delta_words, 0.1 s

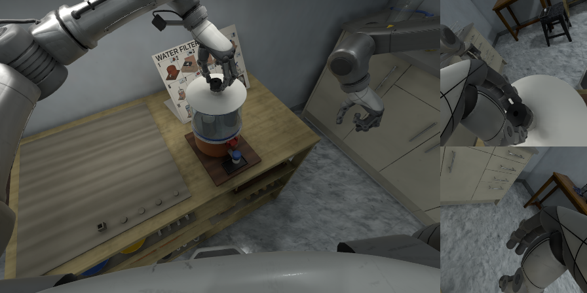R 418 462 405, 0 100 -1, 91 0 -42, 42, tips 14 22 134, 26 79 135, 7 80 135, -11 44 71. L -11 350 466, -1 100 -1, -89 0 45, 32, tips 14 -25 134, 26 -74 135, 6 -73 135, -11 -44 63. Base. Head -6 55. Camera 666, 0 83 56, 100 0 0

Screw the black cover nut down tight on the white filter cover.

R left 1 up 1 near 1 tipaway 0 open 1t500500500m500500500r500500500 L left 2 near 1 ccw 21 open 3t500502500i500497500m500496500r500499499 E500500
